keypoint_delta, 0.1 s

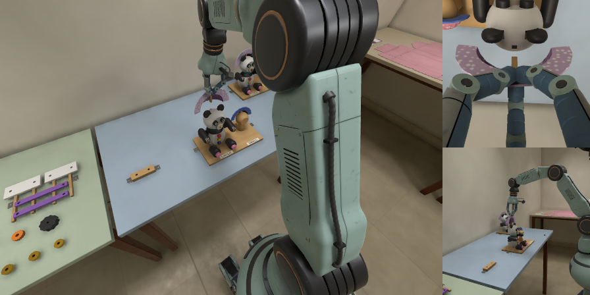R -36 385 571, -8 99 8, -99 -7 -10, 0, tips 0 -7 146, 5 3 146, -9 5 146. Base. Head -31 52. Camera 675, 0 79 62, 100 0 0

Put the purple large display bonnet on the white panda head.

R499521501511500502492499500t500515491i480488485m521488486 B500500500 E500500
